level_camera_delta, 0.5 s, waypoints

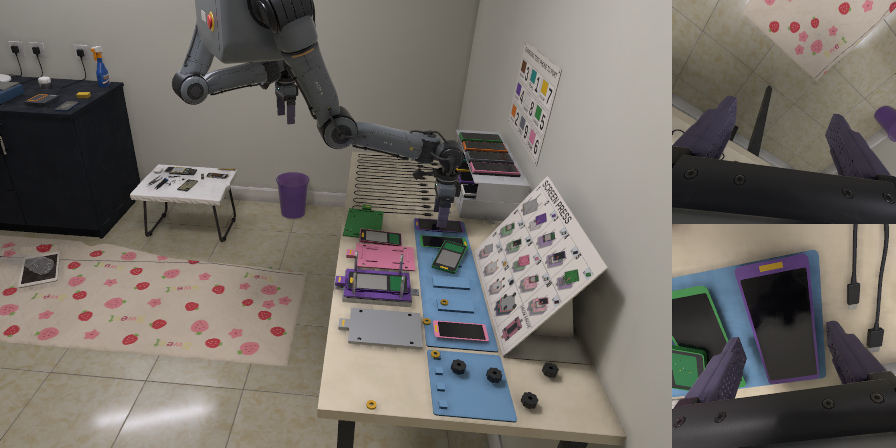R 355 781 1367, -1 100 0, 7 0 100, 85. L -168 634 1832, 0 100 0, -43 0 90, 94. Base. Camera 828, 2 52 86, 100 -3 0

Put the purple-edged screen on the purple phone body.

R502526500500500500500 L500500500 B500500500
